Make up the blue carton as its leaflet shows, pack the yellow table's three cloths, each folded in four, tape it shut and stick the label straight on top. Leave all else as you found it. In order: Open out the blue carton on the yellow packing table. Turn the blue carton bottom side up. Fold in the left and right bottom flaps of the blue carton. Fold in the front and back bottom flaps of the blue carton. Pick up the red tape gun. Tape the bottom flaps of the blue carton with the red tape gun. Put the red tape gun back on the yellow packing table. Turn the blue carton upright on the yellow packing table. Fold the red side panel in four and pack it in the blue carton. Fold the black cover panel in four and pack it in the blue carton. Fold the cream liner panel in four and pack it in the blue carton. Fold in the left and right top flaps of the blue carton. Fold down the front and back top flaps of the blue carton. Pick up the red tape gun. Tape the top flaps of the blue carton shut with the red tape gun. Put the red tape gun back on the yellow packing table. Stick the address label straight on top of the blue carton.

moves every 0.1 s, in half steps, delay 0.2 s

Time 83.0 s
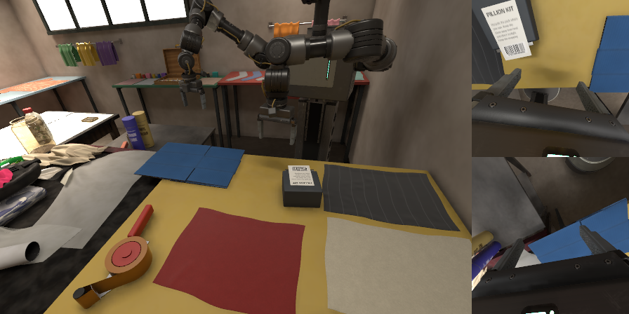C533 R442595517500600500585500447110e460494569 L530602428500600500415500553110e589525426

hold
B500500498
B500500492
B500500483
B500500474
R499500504 B500500465
L498500503 B500500458
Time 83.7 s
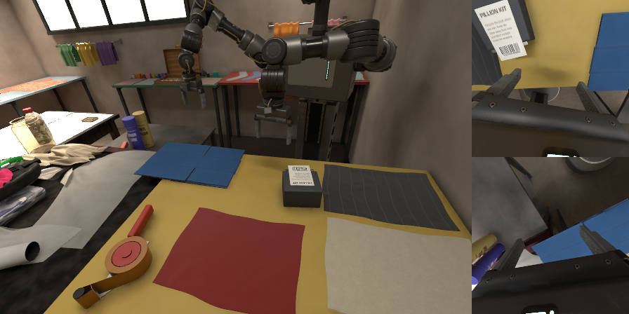C533 R441595524500600500582500443110e462494576 L525602431500600500418500557110e584525426

B500500450
B500500444
R500500503 B500500438
B500500432
L499498502 B500500427
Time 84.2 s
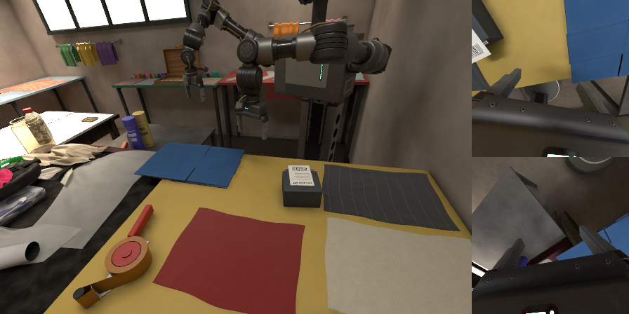C533 R439595555500600500570500429110e470494602 L504602448500600500430500571110e562525432

B500500423
B500500421
B500500418
R502498501 B500500417
B500500417
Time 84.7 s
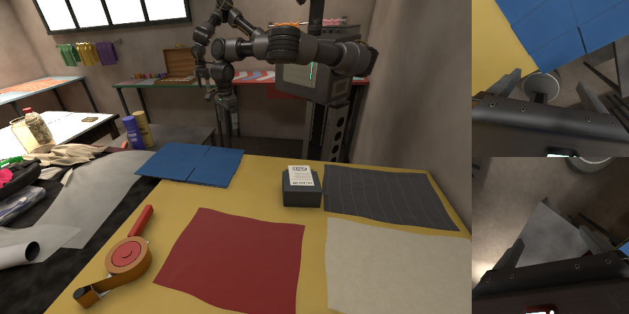C533 R451595606500600500544500410110e491494637 L478602484500600500456500590110e531525448

B500500416
B500500417
B500500420
B500500423
B500500427
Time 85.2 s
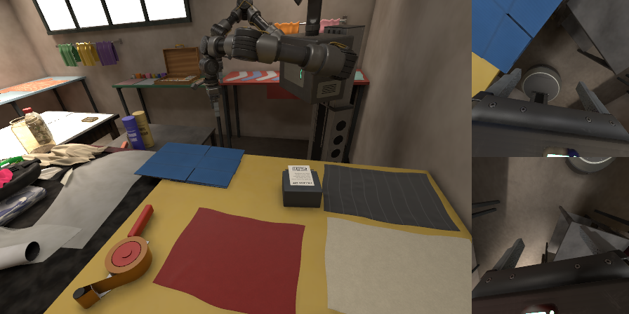C533 R473595645500600500518500402110e524494666 L466602520500600500482500598110e504525474

L501500498 B500500432
R500500497 B500500437
B500500444
L500500497 B500500451
R500498497 B500500458
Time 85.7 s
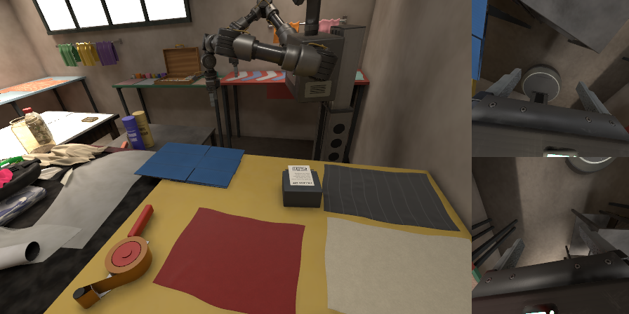C533 R501595673500600500493500400110e556494681 L463602554500600500507500600110e490525500

B500500466
R497498498 L500500497 B500500474
B500500482
R497500498 L499500494 B500500491
B503500498
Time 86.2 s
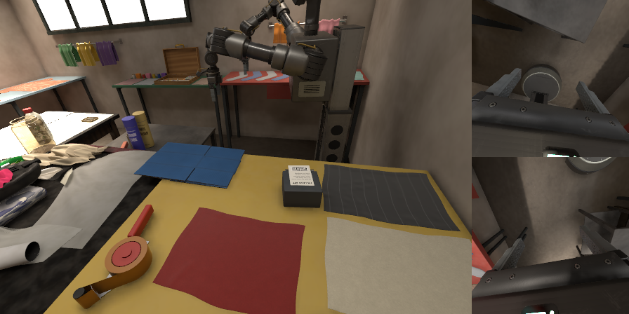C533 R517595684500600500481500402110e572494686 L465602570500600500519500598110e485525513

L500500497 B513500501
B525500501
B538500501
B548500501
B556500500
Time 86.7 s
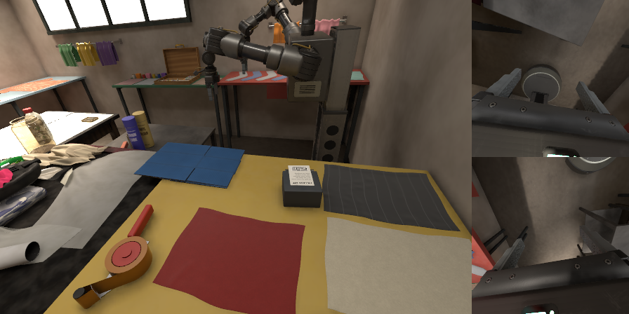C533 R508595686500600500481500402110e563494688 L457601572500600500519500598110e475525515

R498500499 B561500500
B564500500
B564500501
B563500500
B556500500
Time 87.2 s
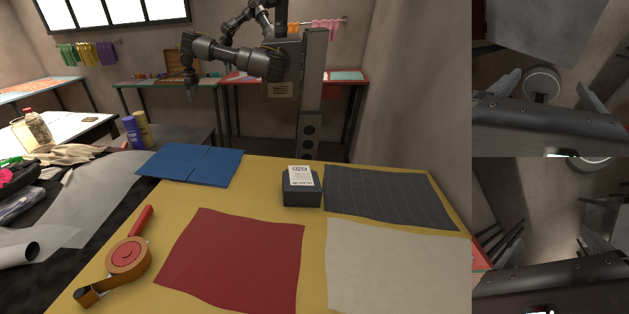C533 R475595692500600500481500402110e531494694 L424602578500600500519500598110e443525521

B549500500
B540500501
B528500500
B515500500
B505500502
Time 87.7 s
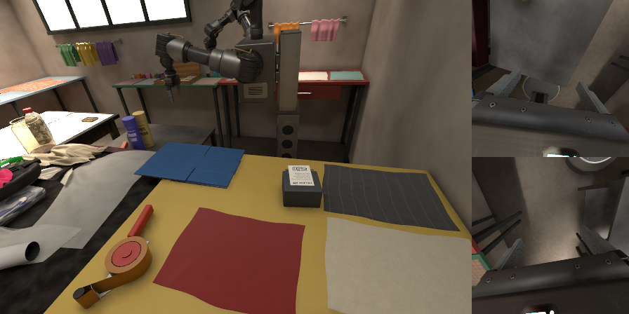C533 R451595697500600500481500402110e507494698 L400602582500600500519500598110e420525526

B500500507
B499500514
B499500522
R494500498 B499500530
B500500537
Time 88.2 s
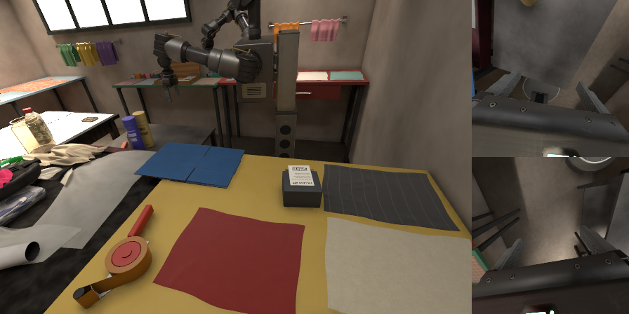C533 R445595693500600500485500401110e501494697 L399602577500600500515500599110e420525522

R500498497 L501498496 B500500543
B500500549
R500500497 B500500555
B500500562
B500500567
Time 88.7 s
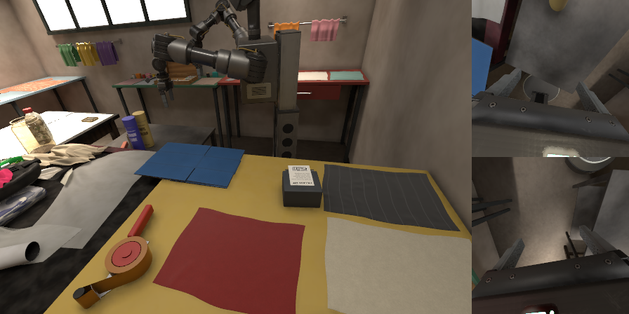C533 R424595676500600500502500400110e478494689 L397602554500600500498500600110e428525502

R500498497 B500500571
L501500498 B500500575
L501500498 B500500578
B500500581
L501500498 B500500583
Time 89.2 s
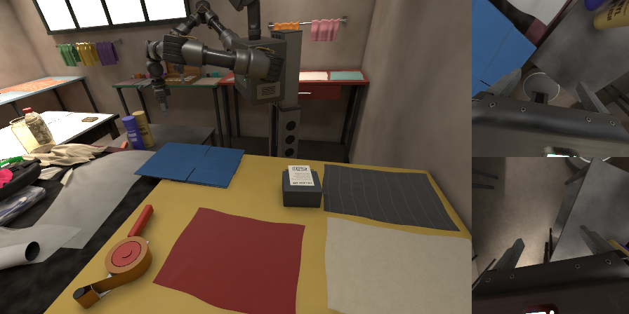C533 R396595642500600500528500404110e445494669 L403602517500600500472500596110e447525476

B500500584
B500500585
B500500587
B500500586
B500500584
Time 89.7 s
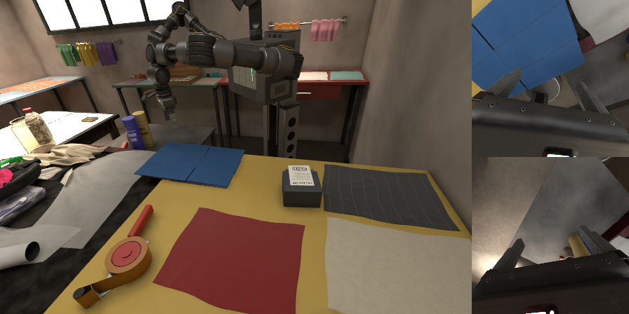C533 R377595595500600500557500418110e415494636 L423602479500600500443500582110e477525452

B500500582
B500500579
B500500576
B500500572
B500500568
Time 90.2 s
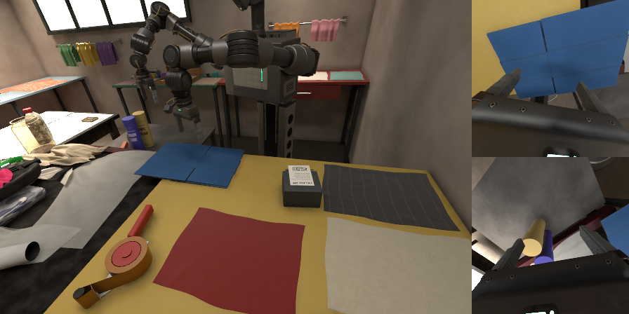C533 R373595547500600500578500438110e398494597 L451602449500600500422500562110e510525440

B500500561
B500500556
B500500551
B500500545
R499500502 L499500502 B500500537
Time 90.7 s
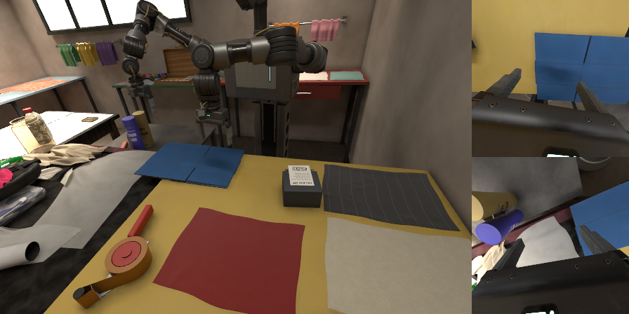C533 R380595511500600500590500457110e392494565 L478602433500600500410500543110e538525437

B500500530
B500500523
R500500503 B500500516
R499500504 L497500500 B500500508
hold
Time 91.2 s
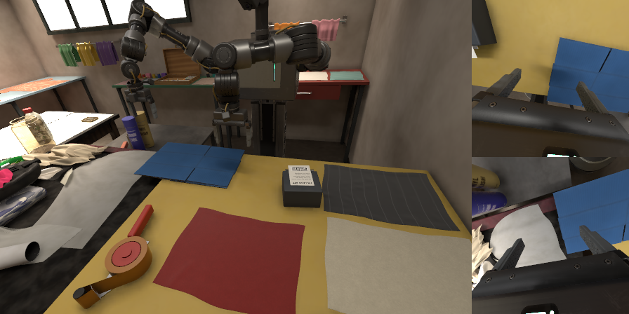C533 R386595495500600500594500467110e392494550 L491602428500600500406500533110e550525438

R499500502
hold
hold
hold
R500498500 L500498500
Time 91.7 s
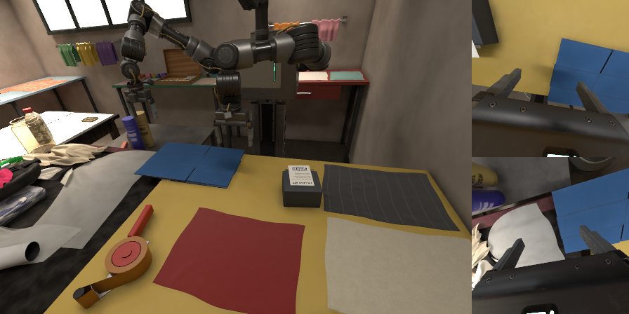C533 R386595495500600500595500467110e392494550 L491602428500600500406500533110e550525439

R500488500e500488500 L500488500e500488500
R500472500e500472500 L500472500e500472500
R502456501e502458501 L502456501e500458500
R502446501e503452502 L502446501e500452503
R502448501e503454502 L502448501e500452500
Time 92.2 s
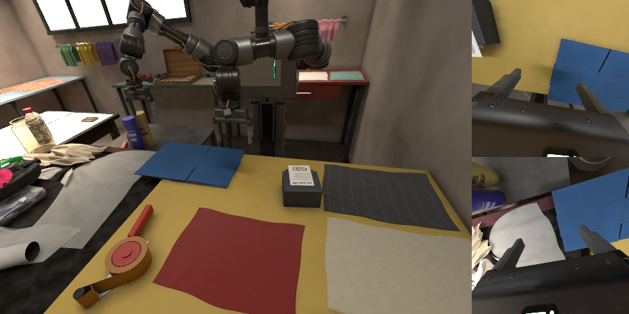C533 R386590495500600500594500467110e393489550 L491597428500600500406500533110e550520439

R500454500e500456500 L500454500e500456500
R500458500e498458499 L500458500e500458500
R500466500e497460498 L500466500e500462497
R500480500e495474497 L500482500e500476497
hold
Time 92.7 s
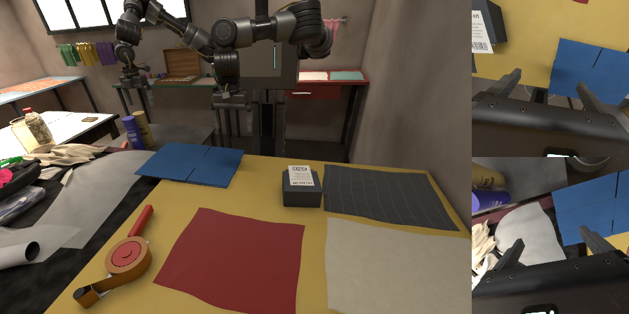C533 R386578495500600500595500467110e393478550 L491585428500600500406500533110e550509439

hold
R500500500
hold
hold
L502498501
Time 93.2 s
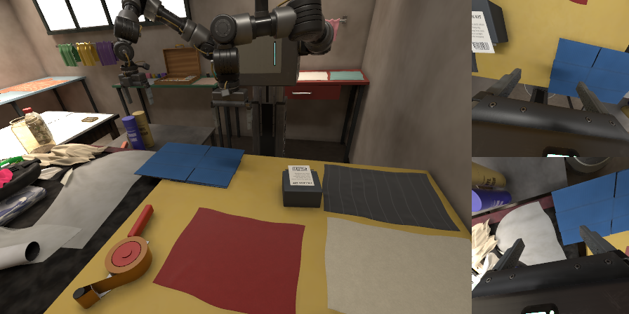C533 R386578495500600500594500467110e392477550 L491585428500600500406500533110e550508439

R497498500
R492498504
R485494511497502500500
R476492517496502502500
R469490522493502503500
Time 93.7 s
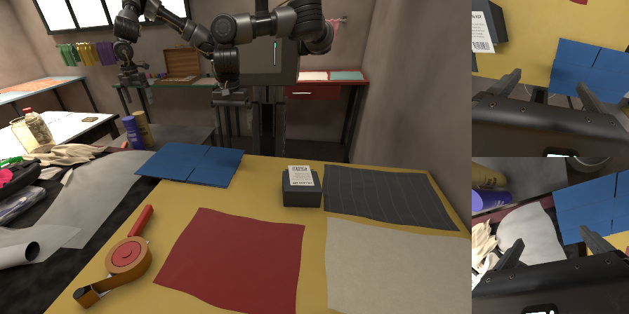C533 R384577496500600499594500467110e392477552 L491585428500600500406500533110e550508439

R465490529493504503500
R461490534493504503500
R458492539493504500500e494508553
R454496543493504500500
R453500548492502501500
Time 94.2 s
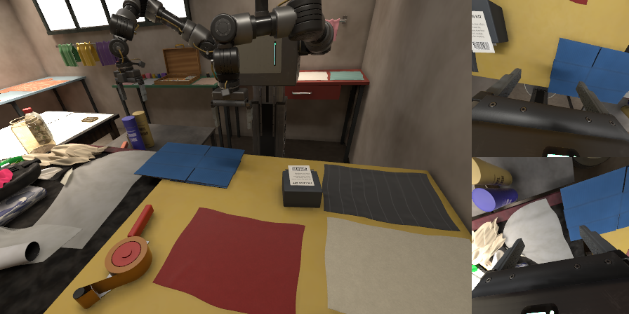C533 R375575503499600493593499464110e390479564 L491585428500600500406500533110e550508439

R456506552490502500500
R459512554490502497500
R462520554490500497500
R468530551491498496500e488552565
R477540545491496496500e484564560
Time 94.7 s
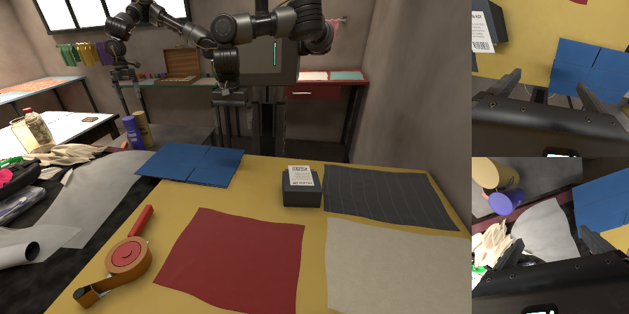C533 R364577516500599484593494463110e387487581 L491584428500600500406500533110e550508439

R485548538490492493500e483570554
R492554529490490493500e485572546
R500564520490486493500e484578536
R510568507490482493500e483584524
R519568494491478491500e480588510
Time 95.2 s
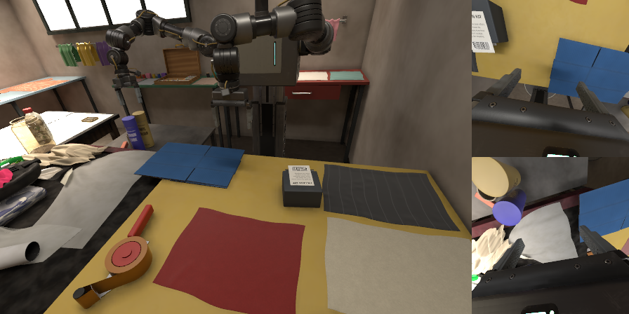C533 R360592525509596475595485473110e383505595 L491585428500600500406500533110e550508439

R526570481491474491500e481584499
R532568469490470493500e482582484
R538564458489468495500e482580477
R541556446490464497500e482570463
R543550440491460499500
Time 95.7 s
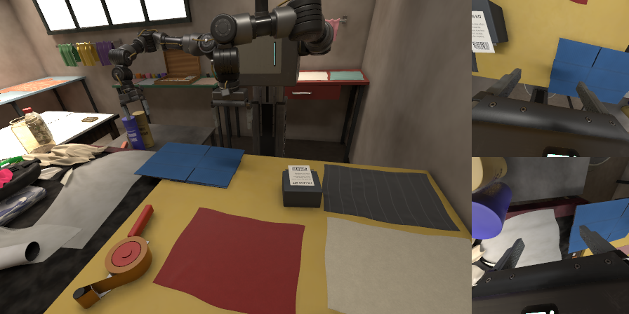C533 R368609518522593470597477500110e378526594 L491584428500600500406500533110e550508439

R545544437493458500500
R545536434493456503500e483550434
R545530434495454507500e486528426
R541522436496452509500e488514420
R538516441496452512500e492506423
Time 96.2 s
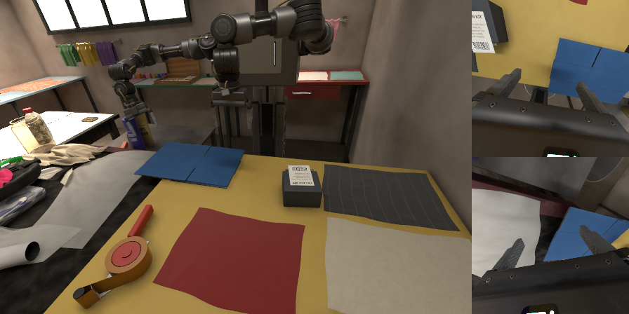C533 R378619504531592475591479534110e374539578 L491584428500600500406500533110e550508439

R530512448498452513500e493496421
R523504450500452514500e499486423
R514496456502456518500e501482427
R507492463503458520500e505476432
R500486466503460520500e503468434
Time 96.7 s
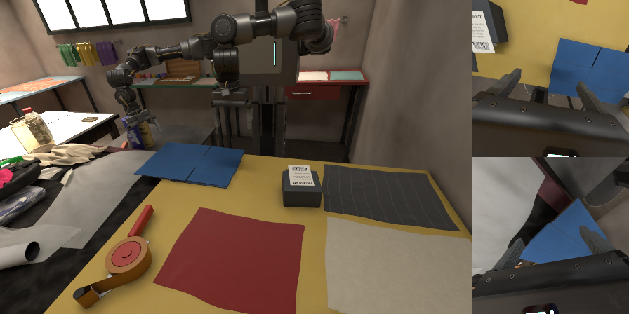C533 R385621490528595486571490570110e373538558 L491584428500600500406500533110e550507439

R492480470503464520500e508466441
R487476473503468520500e510460448
R485476480503470520500e509460457
R483476483504474518500e508462464
R480474486504478515500e508464471
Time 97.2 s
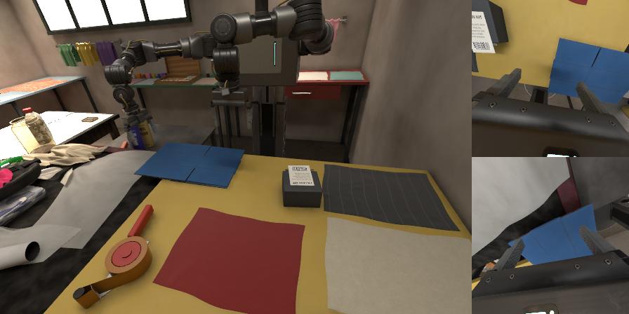C533 R383616483514599495546498589110e375529544 L491585428500600500406500533110e550508439

R481476489504482515500e509468474
R484478491503484512500e508474479
R487482493502488511500e507478483
R489486495501492508500
R492492497501496506500
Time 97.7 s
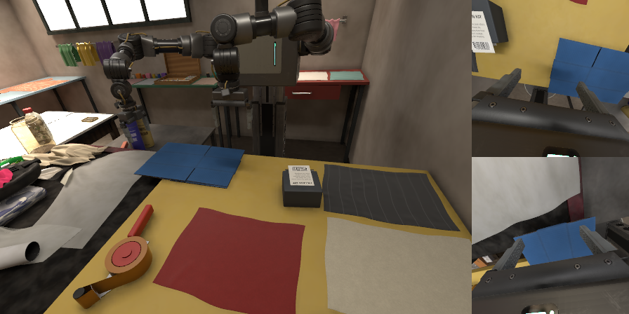C533 R379610480502600499532500595110e377521537 L491585428500600500406500533110e550508439

hold
R500498500500498500500
hold
hold
hold
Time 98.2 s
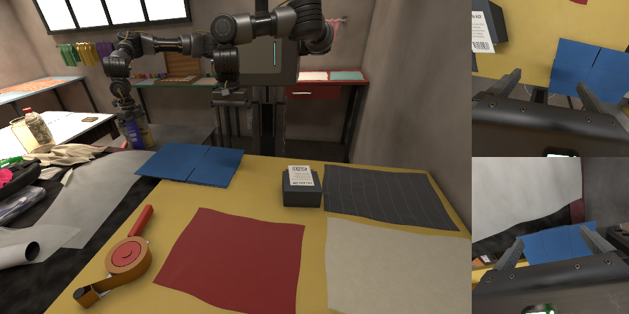C533 R378609479500600500529500596110e377520537 L491585428500600500406500533110e550508439

hold
R501506498500500500460 L505512503500514500460e506496499
R501512498500500500460 L510524507500528500460e511490498
R503514500500500500460 L515530510500536500460e514486498
R503514500 L515530510500536500460e511488498
R503514500500500500466 L515530510500536500471e511498495
R502514501 L513532509500536500500e510508493
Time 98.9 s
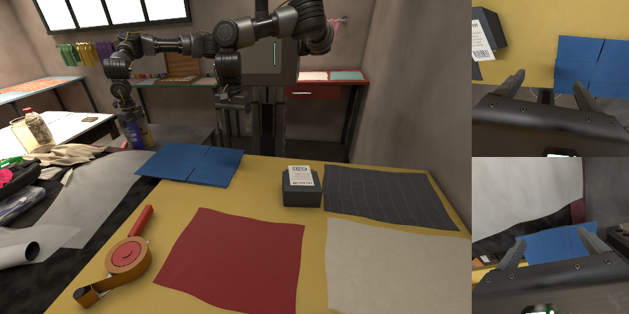C533 R378612479500600500529500596087e378522536 L493589429500600500413500550082e552505438

R501514498 L513532509500536500500e513508492
R503514500 L514532508500536500500
R503514500 L514530508500536500500
R503514500 L513530509500536500500
R503514500 L513530509500534500500
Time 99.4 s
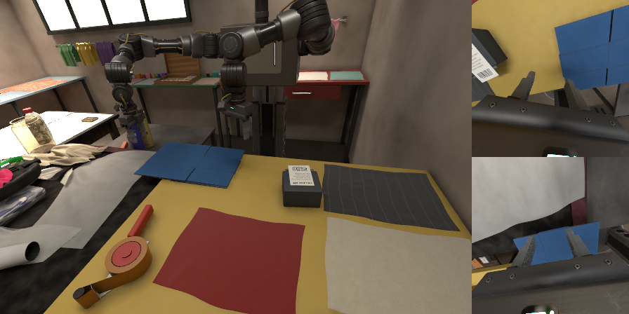C533 R379615479500600500529500596060e378523535 L497597431500600500434500575060e555508437

R503514500 L513530509502534501500
R503514500 L513530509502534501500
R503514500500502500500 L516530509500536500500
R503514500 L515530510500536500500
R500514500 L513530509500534500500
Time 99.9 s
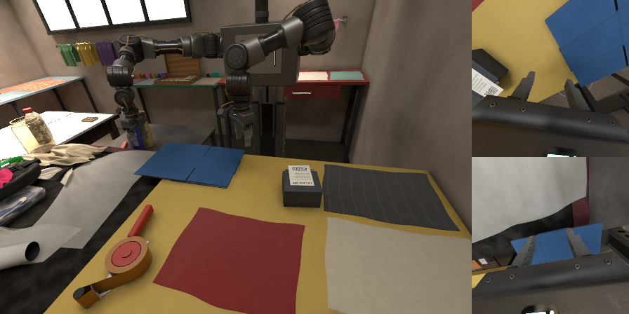C533 R379619479500600500529500596060e378525534 L500605434500600500460500592060e557511435

R500514500 L513530509500534500500
R503514500 L513532509500536500500
R503514500 L513530509500536500500
R503514500 L513534509500534500500
R503526500 L514546508499530502500
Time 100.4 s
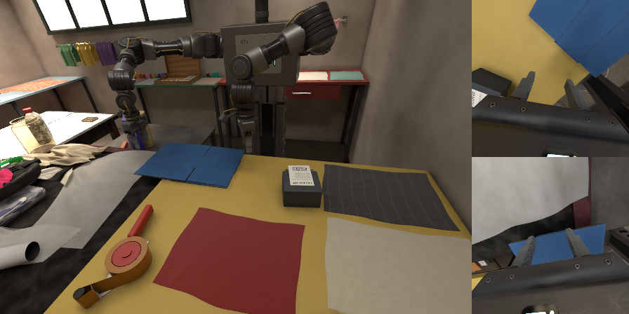C533 R379623479500600500530500595060e378527533 L503613436500600500491500600060e558515434

R506538499 L513560507499528502500
R506544499 L511566505500526500500
R504542498 L510568507500524500500
R504542498e503516485 L511568508500522500500
R506540499 L511564508500522500500
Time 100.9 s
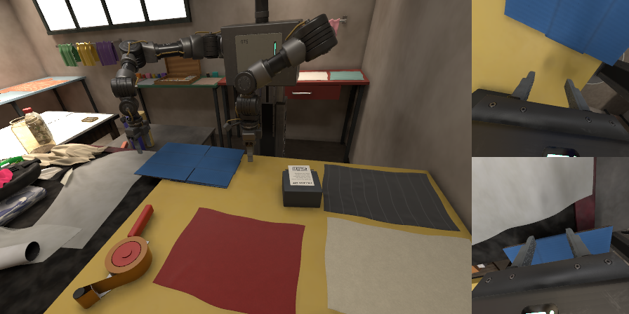C533 R380631478500600500530500595060e378532531 L506627438500600500517500599060e557524432

R504526501 L508540503500514500500
hold
hold
hold
hold
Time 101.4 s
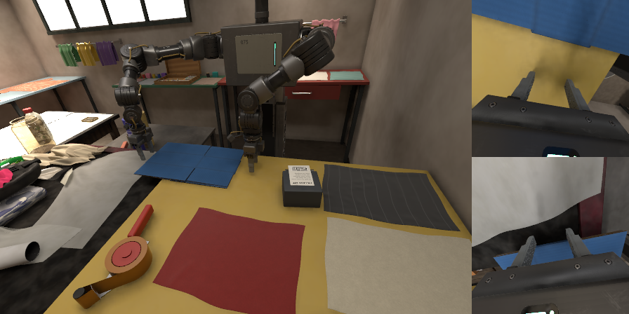C533 R381638478500600500530500595060e379535529 L508638439500600500529500596060e557531432

L500500500
R501498498
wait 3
L500502500
L500506500
L500508500
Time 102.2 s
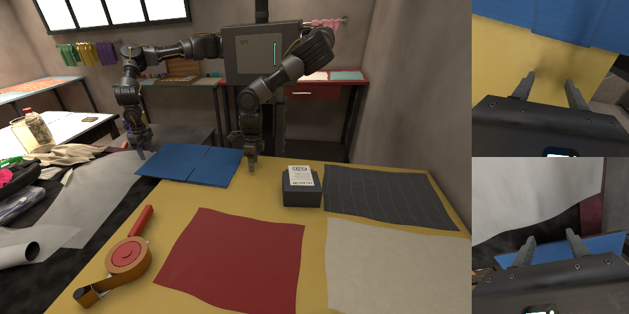C533 R381638478500600500530500595060e379535529 L508638439500600500529500596060e557531432

L502508501
L502508501
L500508500
L500510500
L500510500
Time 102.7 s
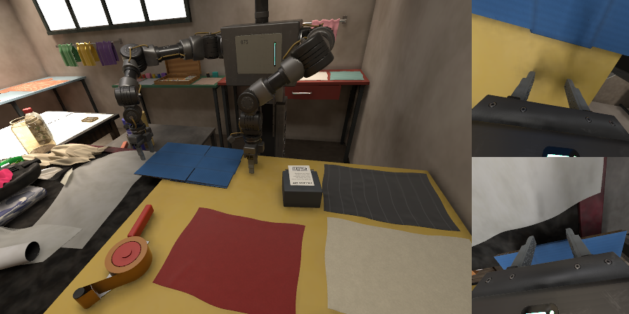C533 R381638478500600500530500595060e379535529 L508640439500600500529500596060e556533432

L500508500
L500508500
L502506501
L500500500
hold
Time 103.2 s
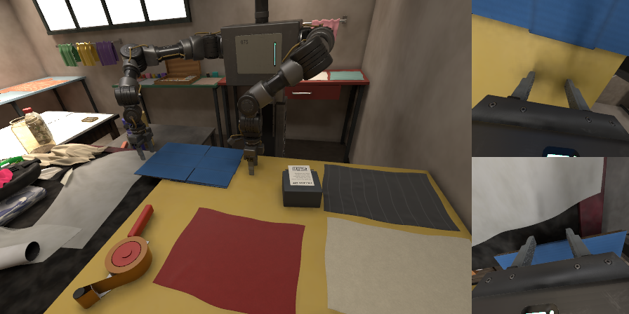C533 R381638478500600500530500595060e379535529 L508642439500600500529500596060e556534432

hold
L502500501
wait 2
R503510500
R504522498
R506528499
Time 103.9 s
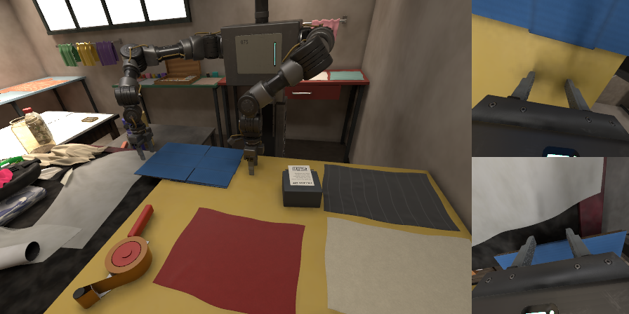C533 R381638478500600500530500595060e379535529 L508642439500600500529500596060e556534432

R506526499 L501500498
R515516496
R526506491
R534500487
R537498487
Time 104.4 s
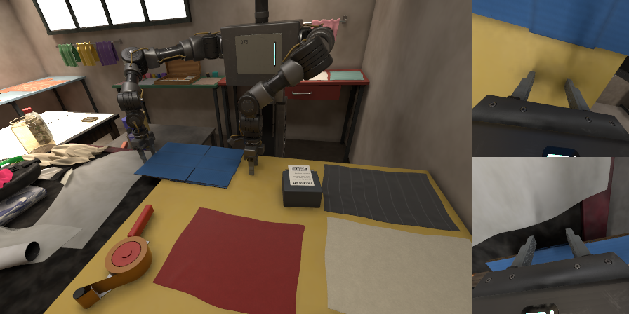C533 R384644477500600500530500595060e380538527 L508642439500600500529500596060e556534432

R537498490
R534500490
R534500490
R531500491
R522500494
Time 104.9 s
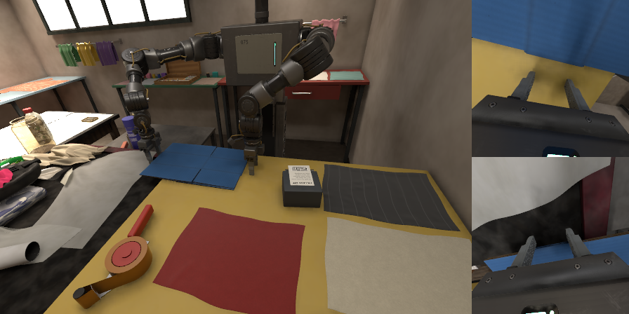C533 R393643475500600500530500595060e382539523 L508642439500600500529500596060e556534432

hold
hold
hold
hold
hold
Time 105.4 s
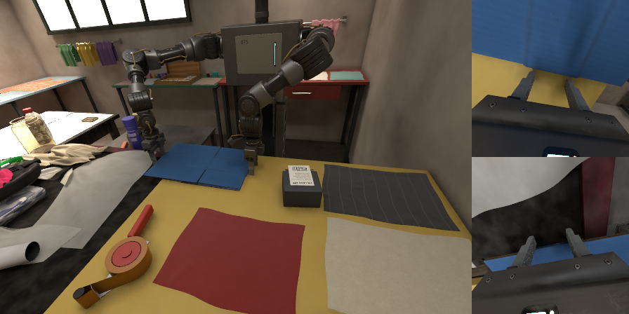C533 R396643473500600500530500595060e383539522 L508642439500600500529500596060e556534432

R499500502
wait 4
R503500500
R504500498
R506500499
R506500499
R506500499
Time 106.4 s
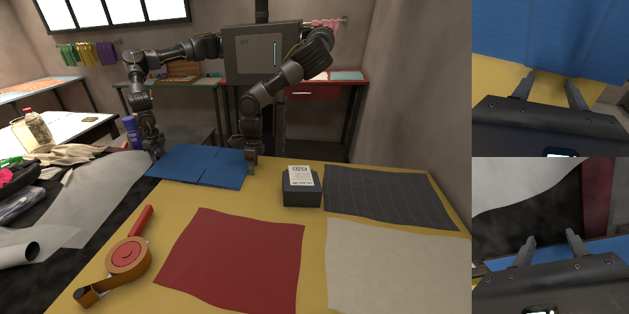C533 R396644473500600500530500595060e383539522 L508642439500600500529500596060e556534432

R507498497
hold
R504500498
R506500499
R507500497
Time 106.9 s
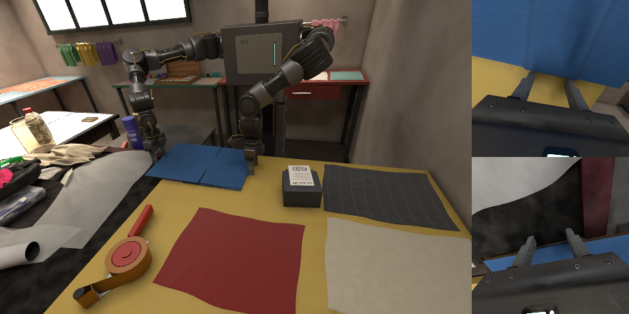C533 R397643473500600500530500595060e383539521 L508642439500600500529500596060e556534432

R507500497
R506500499
R507500497
R507500497
R500500500500500500500 L500500500500500500500
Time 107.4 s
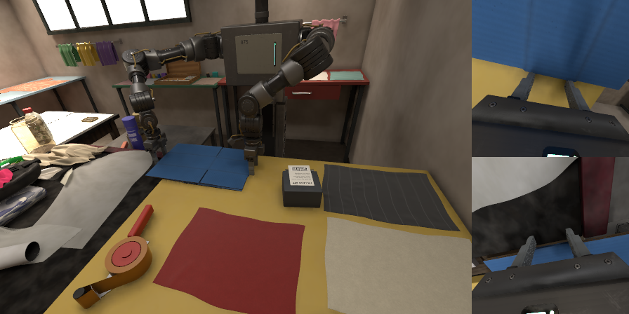C533 R398644473500600500530500595060e383539521 L508642439500600500529500596060e556534432

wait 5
R503500500
R506498499
R507498497
R507498497
R508492496
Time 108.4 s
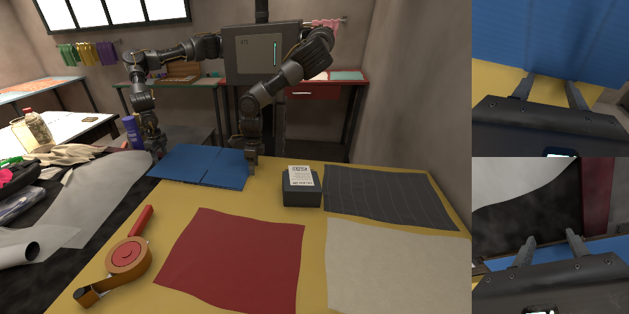C533 R399644473500600500530500595060e383539520 L509642439500600500529500596060e556534432

R508484499
R510480497
R508480496
R508480496
R508480496
